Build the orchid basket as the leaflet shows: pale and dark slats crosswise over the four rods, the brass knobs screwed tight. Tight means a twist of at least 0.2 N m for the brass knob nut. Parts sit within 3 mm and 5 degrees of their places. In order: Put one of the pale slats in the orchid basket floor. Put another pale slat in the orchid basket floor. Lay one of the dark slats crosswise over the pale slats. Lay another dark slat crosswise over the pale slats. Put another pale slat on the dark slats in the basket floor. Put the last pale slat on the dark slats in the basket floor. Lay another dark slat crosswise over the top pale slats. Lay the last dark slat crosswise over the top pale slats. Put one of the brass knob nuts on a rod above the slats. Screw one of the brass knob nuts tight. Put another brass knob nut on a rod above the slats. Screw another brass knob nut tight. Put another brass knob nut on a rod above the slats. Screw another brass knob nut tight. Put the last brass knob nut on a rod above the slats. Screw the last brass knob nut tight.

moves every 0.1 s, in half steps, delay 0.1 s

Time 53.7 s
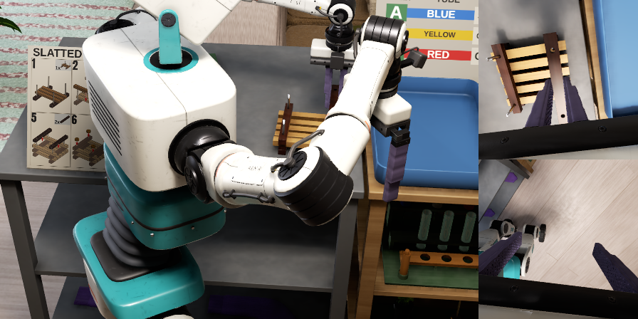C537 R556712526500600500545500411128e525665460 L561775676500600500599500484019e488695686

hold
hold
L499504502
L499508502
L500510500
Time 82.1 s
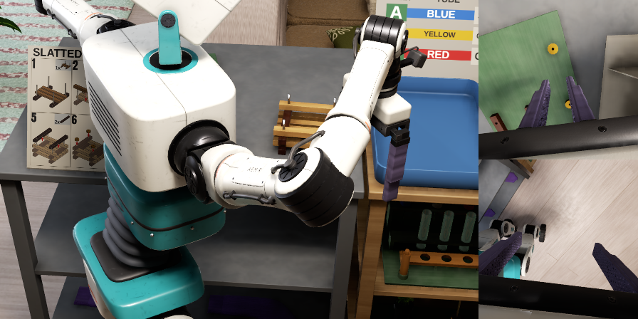C537 R556712526500600500545500411128e525665460 L459772718501600500503500400030e390704688

L408500558500492500500e468502471
L408500560502492501500e475502476
L408500558501492503500e482500480
L408500558501492503500e488498487
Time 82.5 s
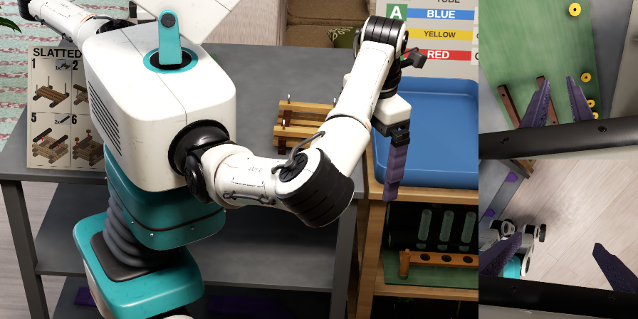C537 R556712526500600500545500410128e525665460 L439772731501600500509500400030e383704681

L412504555502494501500e491498490
L427526535502494501500e489500490
L448552509502492501500e486502486
L473564488502492501500e485504484
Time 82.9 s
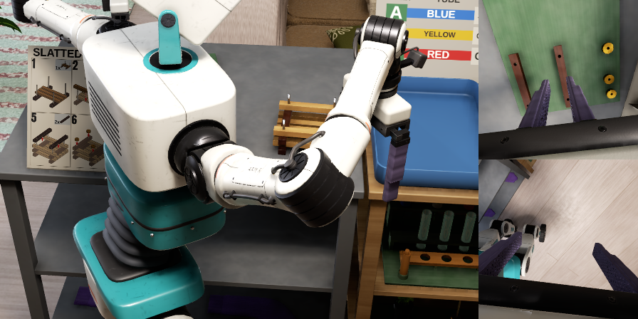C537 R556712526500600500545500411128e525665460 L420774742500600499514499401030e380704679

Re496494501 L489560477e488506485
L497544480500498500500
L500528487500498500500
L500514494
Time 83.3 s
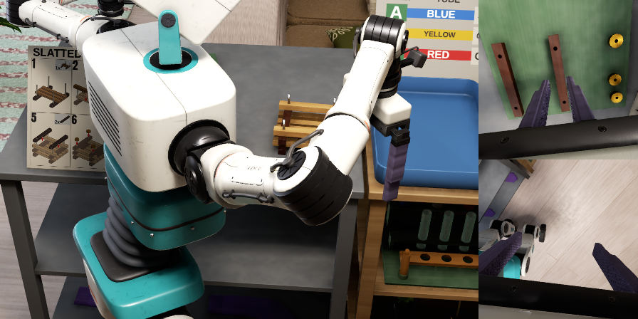C537 R556712526500600500545500411128e524665460 L417786738500600500518500402030e378705676

hold
hold
hold
L500510500
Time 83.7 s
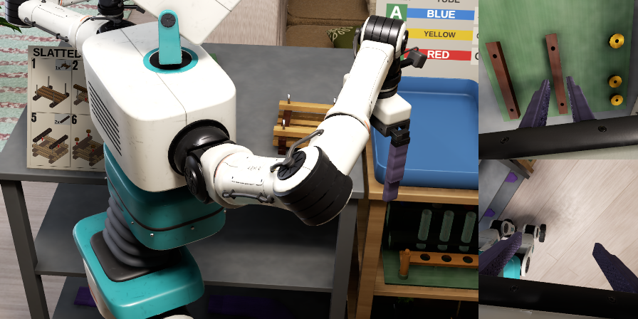C537 R556712526500600500545500411128e524665460 L417788738500600500519500402030e378705675

L500524500
L500536500
L500542500
L500534500
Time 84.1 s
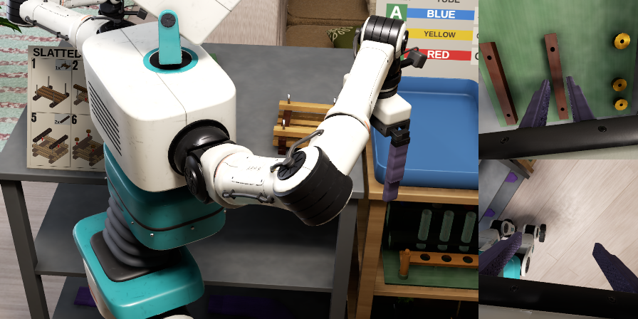C537 R556712526500600500545500411128e524665460 L416794738500600500519500402030e378705676

L500522500
L500510500
hold
hold
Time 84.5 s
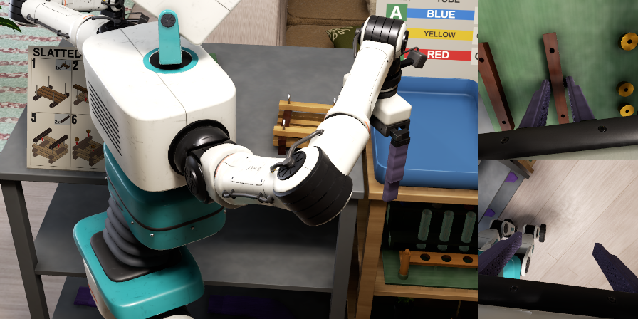C537 R556712526500600500545500411128e524665460 L417798738500600500519500402030e379705677

L500500500500500500470
hold
hold
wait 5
L500482500e496506494
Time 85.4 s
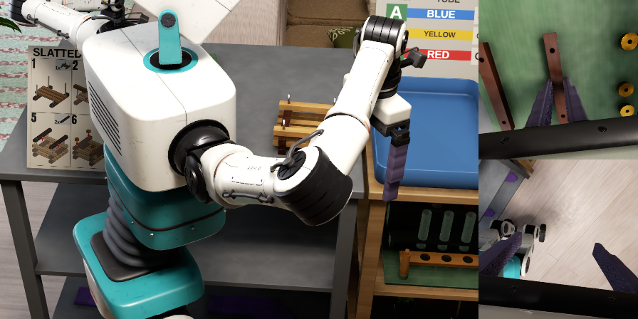C537 R556712526500600500545500411128e524665460 L417798738500600500519500402019e379705677

L500460500500498500500
L505432498500490500500
L511410493500482500500
L532408482500476500500e495494496
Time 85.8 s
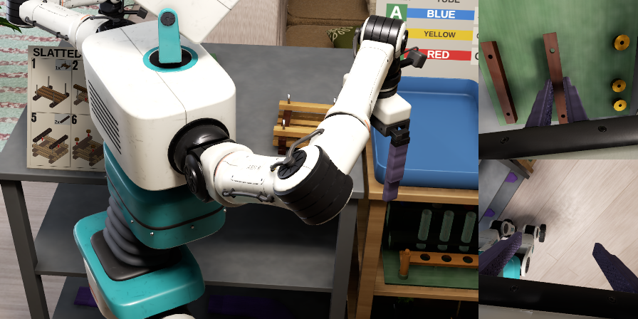C537 R556712526500600500545500411128e524664460 L417787737500600500524500403019e377704675

L558422470500474500500e504500508
L580450461497472501500
L593476455498472499500
L601492452498472499500
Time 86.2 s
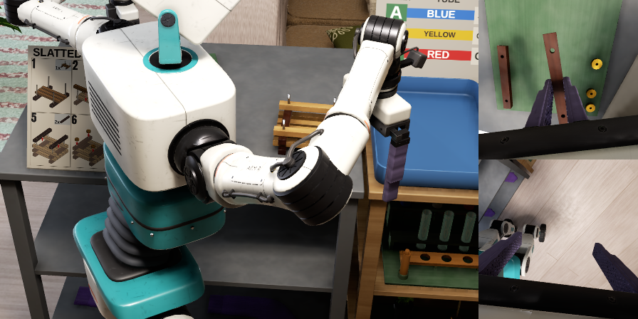C537 R556712526500600500545500411128e524665460 L428773732500600501540501408019e378704676

L601498450498472499500
L601500450498472499500e538506542
L601500450501472498500
L601500450501472498500
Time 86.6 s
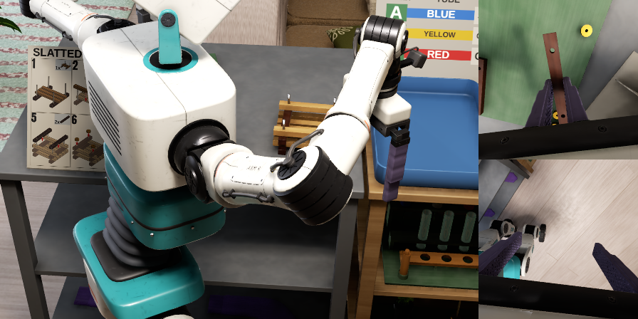C537 R556712526500600500545500411128e524665460 L450772721499600500558500419019e385704684

L599500451498472499500
L601500452498472499500
L601500452500472500500
L600500449501472498500
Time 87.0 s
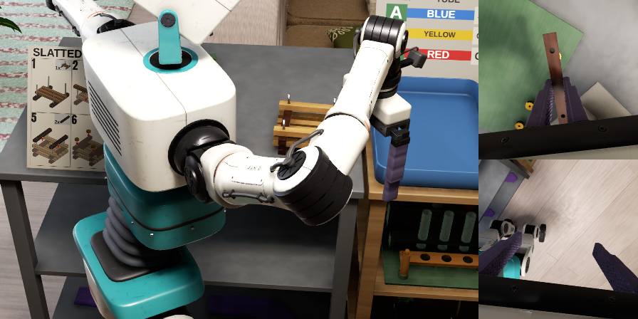C537 R556712526500600500545500411128e524665460 L472772710499600500574501433019e399704694

L600500449501472498500
L601500452499472497500
L600500453498472499500e601498526
L599500451500472500500e602496518
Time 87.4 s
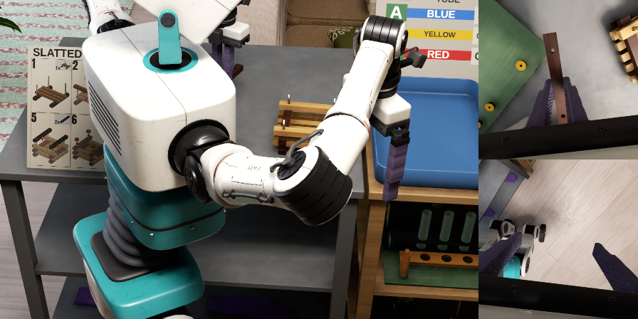C537 R556712526500600500545500411128e524665460 L494772699499600500587501450019e419705702

L599500451501472498500e605498509
L599500451501474498500e604500502
L598500453501474498500
L585506459501476498500
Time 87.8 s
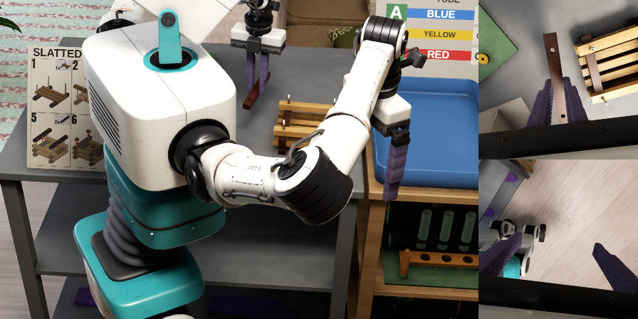C537 R556712526500600500545500411128e524665460 L518772687499600500596501471019e448704704

L568512465501480498500
L544514478501488498500
L523514489
L508510496498498499500
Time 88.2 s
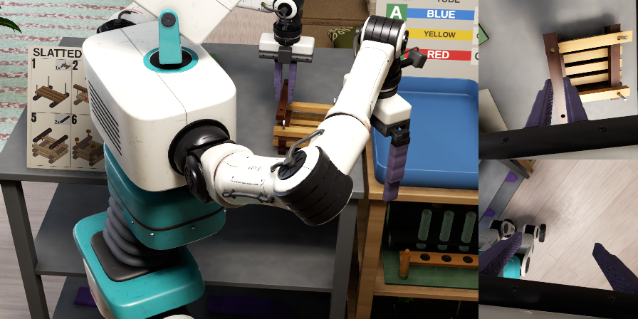C537 R556712526500600500545500411128e524665460 L531774681499600501599501483019e459705701

hold
L500500500
hold
hold
L500504500
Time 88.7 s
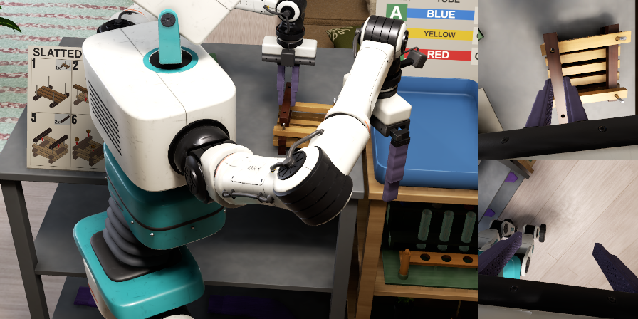C537 R556712526500600500545500411128e524665460 L532776681500600500599500484019e460706701

L500508500
L500512500
L500512500
L500510500
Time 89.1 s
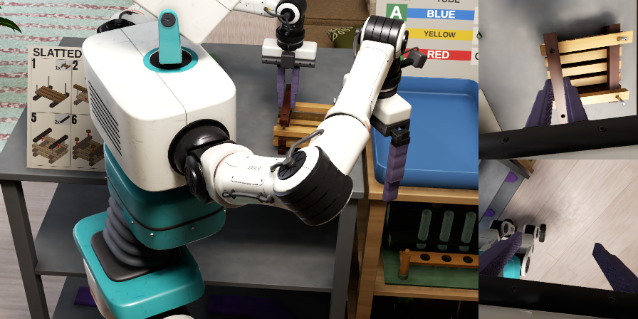C537 R556712526500600500545500411128e524665460 L532778681500600500599500484019e460707701

L500510500
L500512500501502498500
L500512500
L500510500500500500500
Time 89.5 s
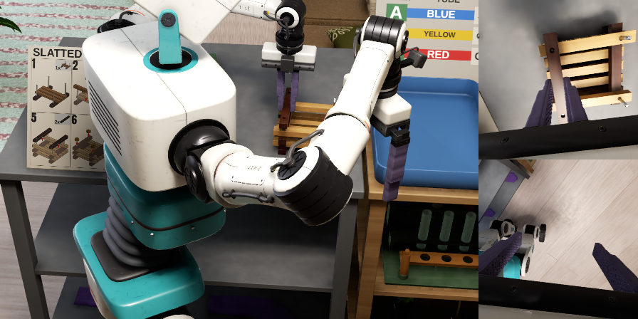C537 R556712526500600500545500411128e524665460 L532780681500600500599500483019e460708701

L500508500
L500506500
hold
hold
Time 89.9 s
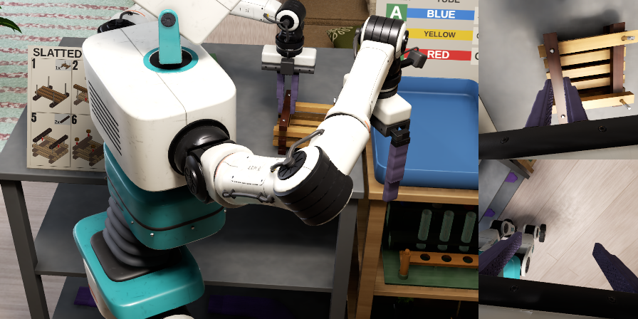C537 R556712526500600500545500411128e524665460 L532782681500600500599500483019e460708701

hold
L501504498
L500510500
L500512500
L500510500500500500511
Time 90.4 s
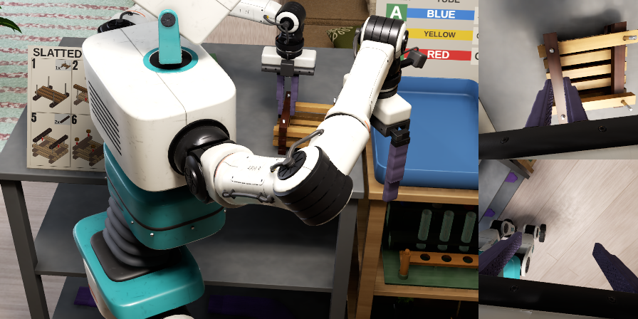C537 R556712526500600500545500411128e524665460 L532783681500600500599500483019e460709701

hold
hold
hold
hold
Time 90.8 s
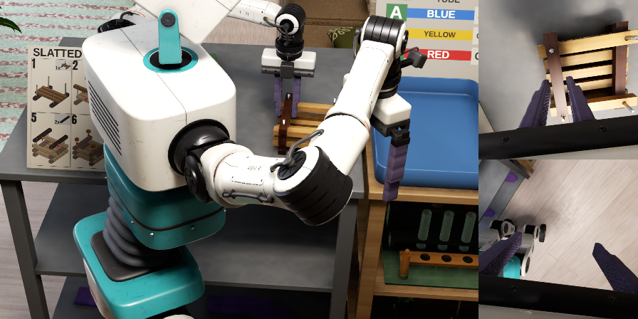C537 R556712526500600500545500411128e524665460 L532784681500600500599500483030e460709701

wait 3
L500484500
L497466503
L473456520
L446458538
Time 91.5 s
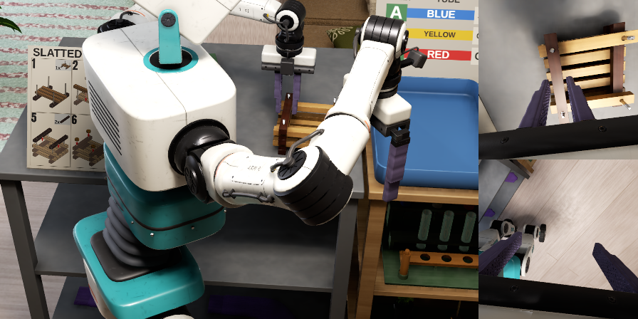C537 R556712526500600500545500411128e524665460 L532780681500600500599500483030e459708701

L426470552500506500500
L415486558500514500500
L412496561500520500500
L412502561499524502500
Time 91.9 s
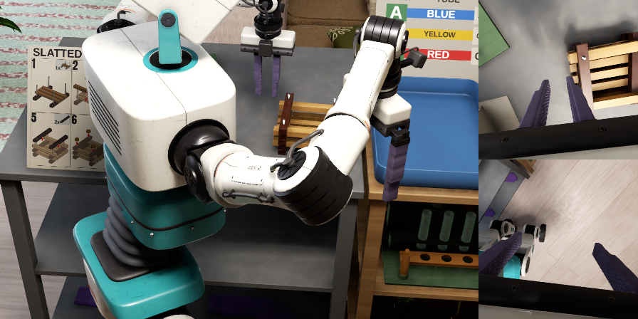C537 R556712526500600500545500411128e524665460 L517774691501600500598499479030e442706704

L413502562499526502500
L413500562499526502500
L412500561502526501500
L412500561502526501500
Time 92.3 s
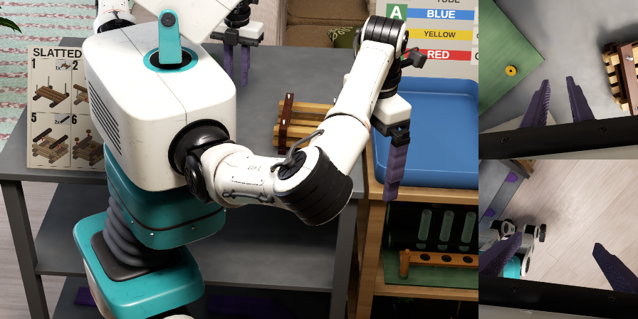C537 R556712526500600500545500411128e524665460 L498774705500600500592500461030e422705703

L413500562499526502500
L413500562499526502500
L412500561502528501500
L412500561502528501500
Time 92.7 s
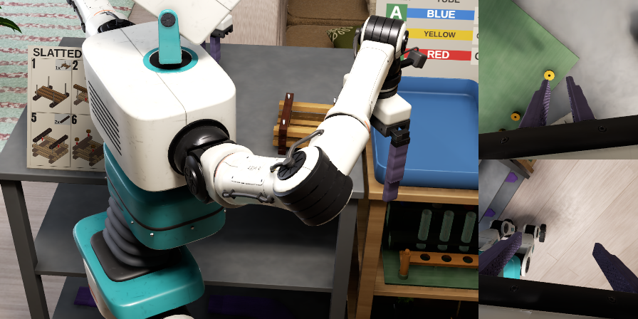C537 R556712526500600500545500411128e524665460 L479774718500600500582500443030e406704698

Re500500500 L413500562500526500500e454504475
L413500562500526500500
L414500560502526501500
L412500561501526503500
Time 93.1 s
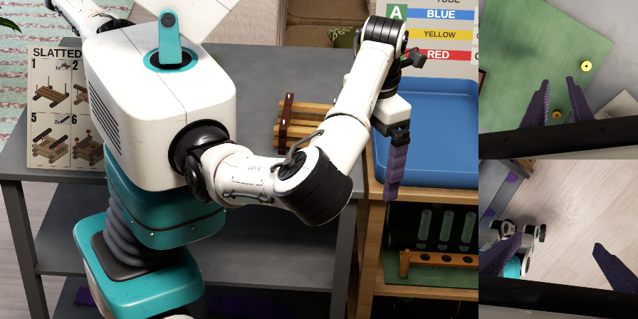C537 R556712526500600500545500411128e524665460 L460774732501600500569499428030e396704692

L412500561499528502500
L413500562500528500500
L413500562502526501500
L413500562502526501500e496502499
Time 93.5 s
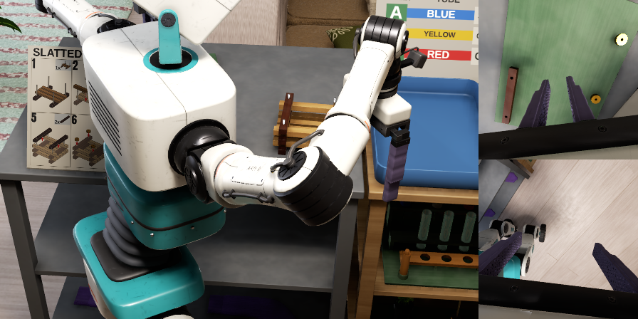C537 R556712526500600500545500411128e524665460 L440774745501600499553499415030e391703689

L413500562502526501500e505506504
L414504560502528501500e513502511
L422516557501528503500e520502516
L433530548501526503500e525502518
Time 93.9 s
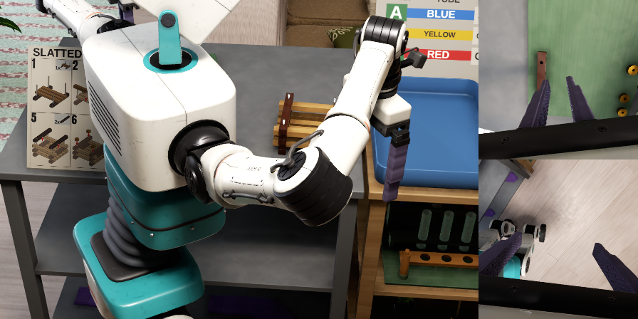C537 R556712526500600500545500411128e524665460 L421774758501600499536499407030e392704689

L461548531502522501500e520504514
L488560510502518501500e512504509
L499550502501512503500
L502530501
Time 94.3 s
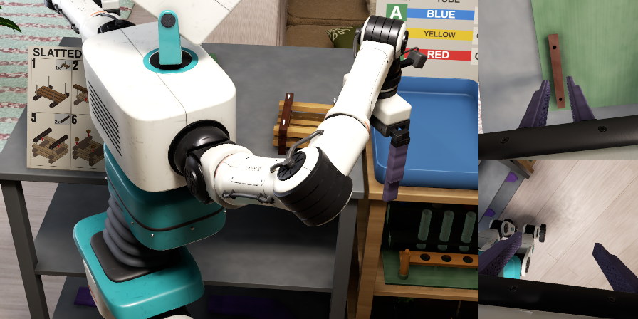C537 R556712526500600500545500411128e524665460 L412784765501600499520499402030e397705693

L500514500502502501500
hold
hold
hold
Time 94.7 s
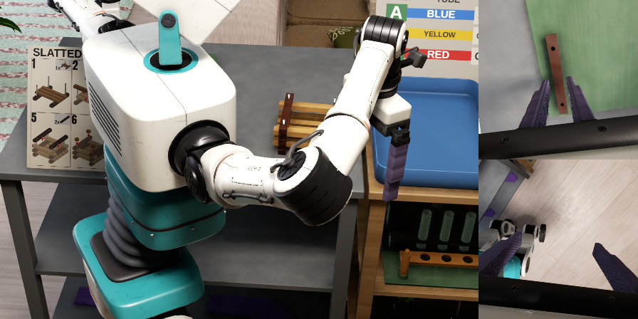C537 R556712526500600500545500411128e524665460 L412788765500600500517500401030e398705693

L502510501
L502524501
L500536500
L500542500
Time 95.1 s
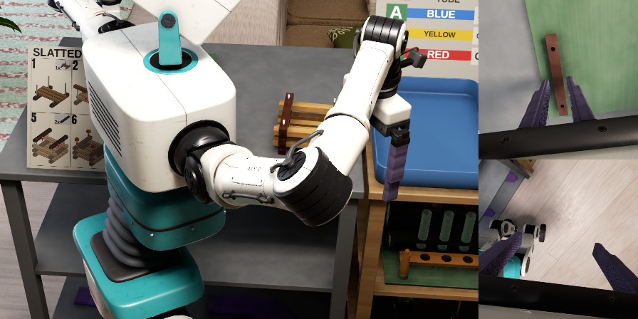C537 R556712526500600500545500411128e524665460 L412790765500600500517500401030e399705693

L500534500
L500520500
L500508500
hold
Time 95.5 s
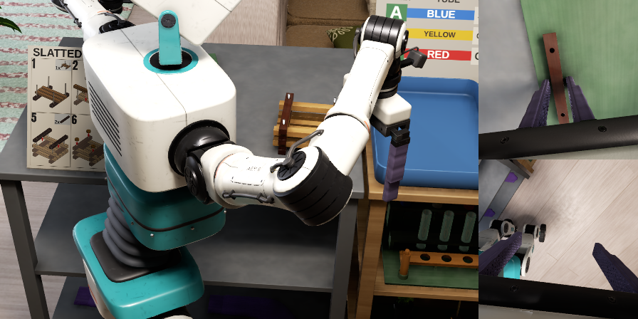C537 R556712526500600500545500411128e524665460 L412798765500600500517500401030e401706695

hold
L500500500500500500470
hold
hold
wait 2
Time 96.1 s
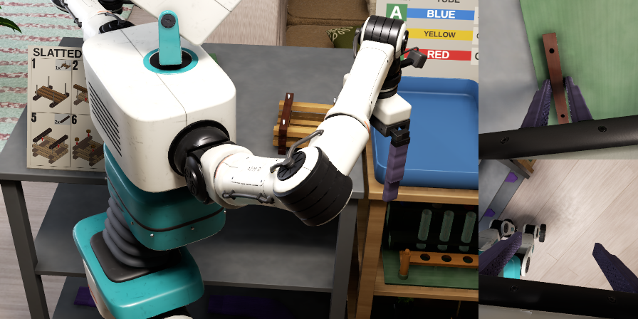C537 R556712526500600500545500411128e524665460 L412798765500600500517500401020e401706695

hold
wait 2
L499484502
L500462500
L503432497500510500500
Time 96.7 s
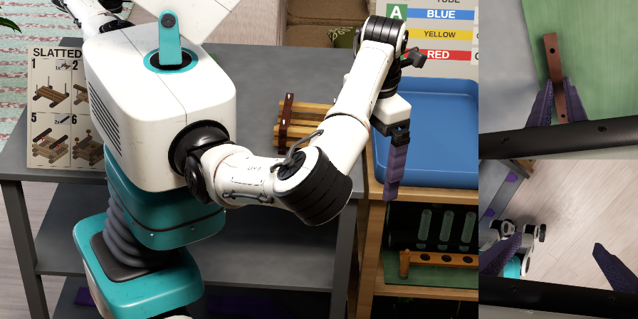C537 R556712526500600500545500411128e524665460 L412795765500600500517500401019e401706695

L511410493500522500500
L530408481498528499500e472498483
L552420468498530499500e477500487
L573448457498532499500e483500488
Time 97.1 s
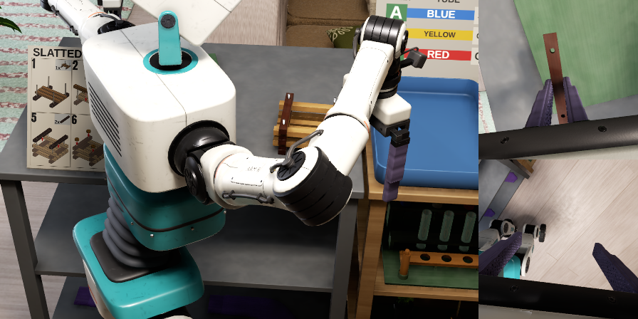C537 R556712526500600500545500411128e524665460 L417777763500600501501501400019e395704691

L588476447498532499500e491498495
L593492443497532501500e498502499
L596498441498532499500
L598500442498534499500
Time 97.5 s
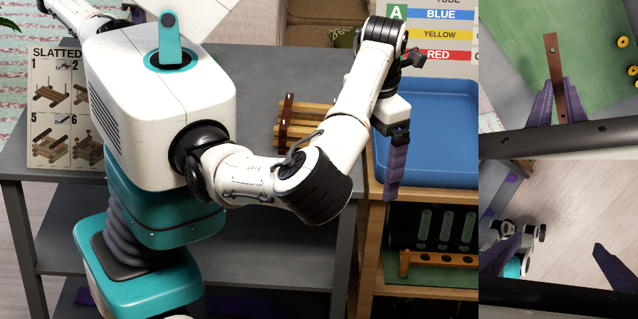C537 R556713526500600500545500410128e524665460 L435772751499600501477501403019e392704689

L596502441498534499500
L596502441498532499500
L595500443498532499500
L595500443498532499500
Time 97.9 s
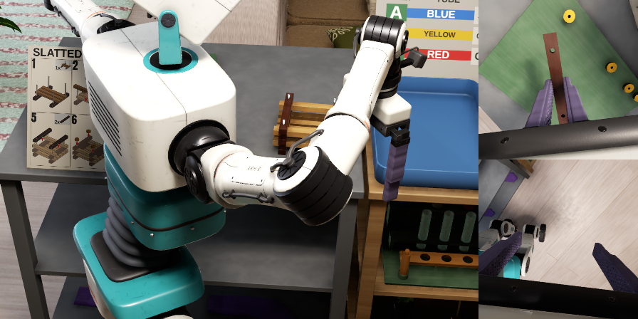C537 R556712526500600500545500411128e524665460 L459772737499600500451500413019e398704693

L596500441499532497500
L595500443499532497500
L595500443498532499500
L595500443500532500500
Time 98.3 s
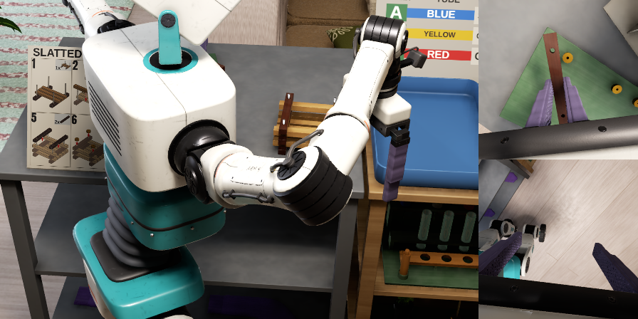C537 R556712526500600500545500411128e524665460 L477772726500600500433500425019e406704697

L595500443500532500500e568500525
L593500443500532500500e573496520
L595500445499532497500e579498518
L595500445499532497500e583500513
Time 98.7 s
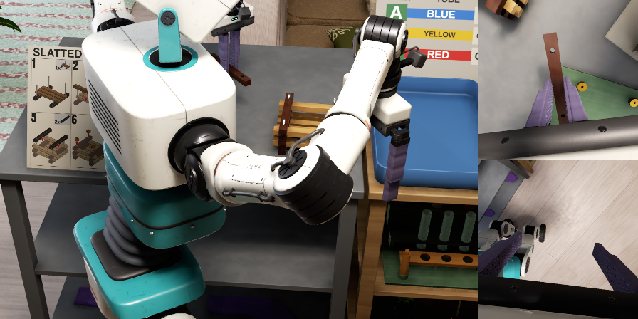C537 R556712526500600500545500411128e525664460 L497772714499600500417500444019e421704702

L595500445500532500500e588500511
L595498443500532500500e591500501
L593498443501532498500e591500497
L593500443501532498500
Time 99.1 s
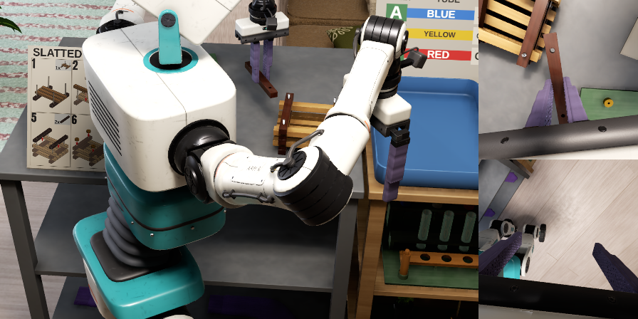C537 R556712526500600500545500411128e524665460 L518772702499600500406499466019e441704704

L595500445501532498500
L595500445500532500500
L595500445500532500500
L595500443499532497500
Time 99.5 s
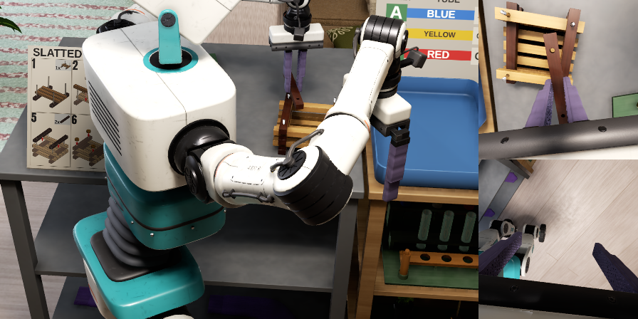C537 R556712526500600500545500411128e524665460 L539772689499600500401499489019e462705700

L591502444499530497500
L579506452501526498500
L564512464501522498500
L542516477501514498500
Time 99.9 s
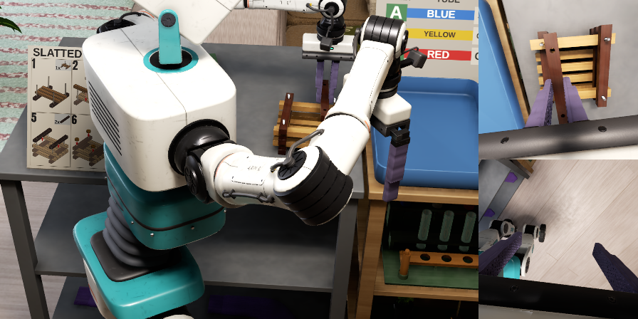C537 R556712526500600500545500411128e524665460 L557773678499600500401499511019e482705691

L521516489501506498500
L508508496501502498500
hold
hold
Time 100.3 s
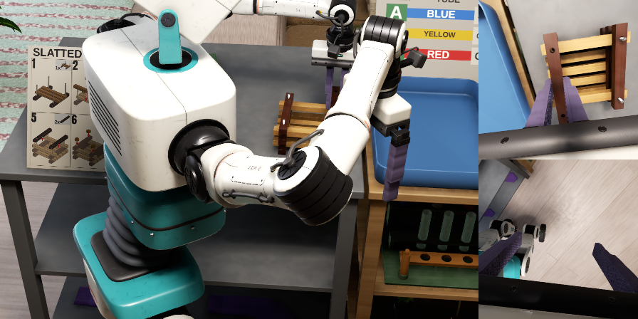C537 R556712526500600500545500411128e524665460 L561776676500600500401500516019e487707687

L500500500
hold
L500502500
L500506500500502500500
L497510501
L497510501
L500510500
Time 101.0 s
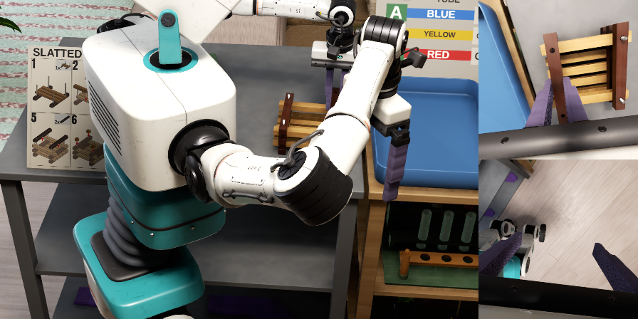C537 R556712526500600500545500411128e524665460 L561777676500600500401500517019e487707687

L500512500
L500512500
L500510500
L500510500
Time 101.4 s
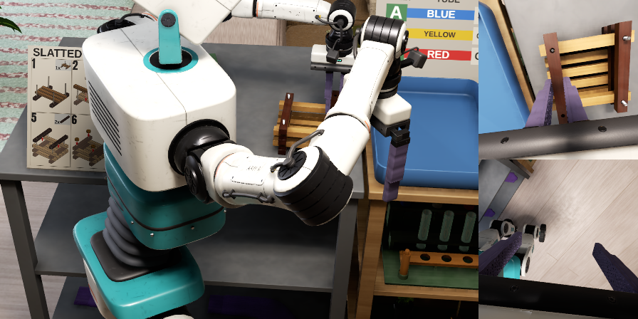C537 R556712526500600500545500411128e524665460 L561779676500600500401500517019e487708687

L500512500
L500508500
hold
L500500500
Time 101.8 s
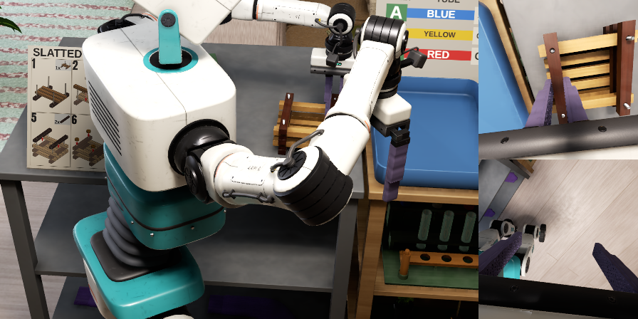C537 R556712526500600500545500411128e524665460 L561781676500600500401500517019e487709686

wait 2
L500506500
L500510500
L500512500
L500510500500500500511
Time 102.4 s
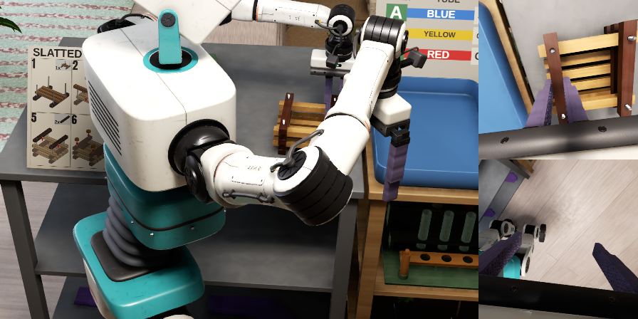C537 R556712526500600500545500411128e524665460 L561783676500600500401500517019e487710686

hold
hold
hold
hold
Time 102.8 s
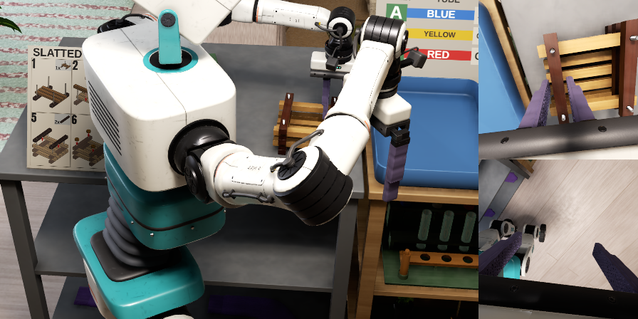C537 R556712526500600500545500411128e524665460 L561784676500600500401500517030e487710686

hold
L500484500500500500506
L495468502
L471458515
L445456529500498500500
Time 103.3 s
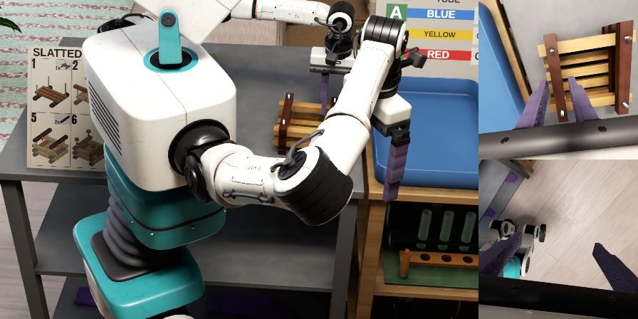C537 R556712526500600500545500411128e524665460 L560779676500600500401500517036e487709687

L422468538500484500500
L410486542500466500500e414486549
L406496547497448501500
L404500546497434501500
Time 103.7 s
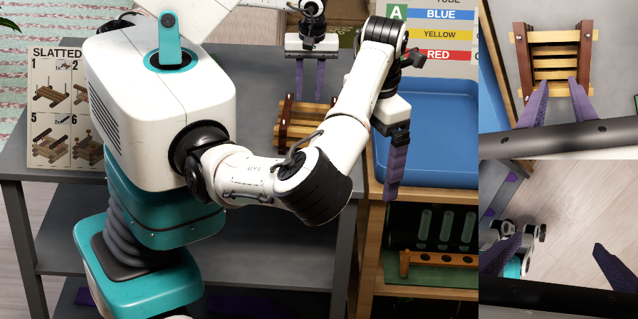C537 R556713526500600500545500411128e524665460 L543774685501600501400501499036e471705697

L404500546499428502500
L404500546499426502500
L406500547499426502500
L407502545499428502500
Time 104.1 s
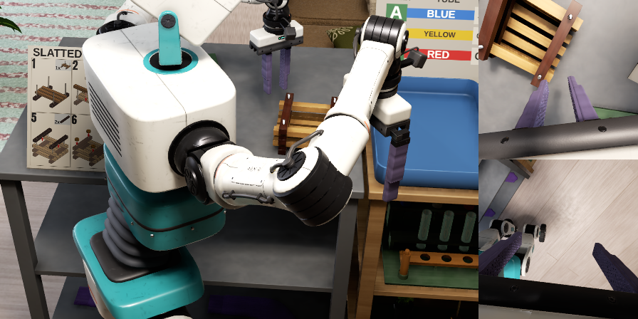C537 R556712526500600500545500411128e524665460 L522774695501600500415501447036e450705703

L407502545499428502500
L406500547499428502500
L406500547500428500500
L406500547500428500500
